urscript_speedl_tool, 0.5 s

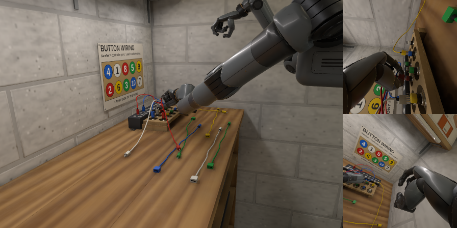R 243 -43 1249, -23 96 14, -83 -27 49, 8, tips 17 29 108, 25 64 109, 6 44 75, -13 40 67. L -50 289 1199, -73 61 32, -13 34 -93, 1, tips 12 -35 123, 25 -60 125, 6 -45 63, -14 -43 56. Base. Camera 1226, -1 27 96, 100 2 0

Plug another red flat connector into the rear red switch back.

speedl(in_tool([0.000, 0.000, 0.000, 0.00, 0.00, 0.00]), a=5) # right
rq_move(232) # right
set_thumb([0.000, 0.000, 0.000]) # right
set_index([0.000, 0.000, 0.000]) # right
set_middle([0.000, 0.000, 0.000]) # right
set_ring([0.000, 0.000, 0.000]) # right
speedl(in_tool([0.004, 0.004, 0.008, 0.09, 0.06, -0.15]), a=5) # left
rq_move(255) # left
set_thumb([-0.002, 0.000, 0.000]) # left
set_index([0.000, 0.000, 0.000]) # left
set_middle([0.000, 0.000, 0.000]) # left
set_ring([0.000, 0.000, 0.000]) # left
set_base([0.000, 0.000, 0.000])
